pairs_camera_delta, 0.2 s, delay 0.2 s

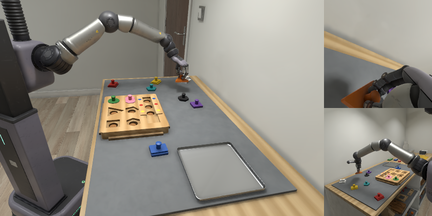R 105 -172 1046, -3 88 48, 86 27 -44, 10, tips 13 27 104, 20 51 105, 5 50 105, -9 35 50. Base. Camera 1250, 3 -88 -48

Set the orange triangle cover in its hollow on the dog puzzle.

position x=-57 y=+23 z=-49 rotation rx=-1.9 ry=+14.7 rz=+8.1 grip=-10 thumb thumb_x=+1 thumb_y=+4 thumb_z=-1 index index_x=+0 index_y=-2 index_z=-1 middle middle_x=+0 middle_y=-2 middle_z=-1 ring ring_x=+0 ring_y=+0 ring_z=+0 | base forward=+0 left=+0 turn_left=+0.0
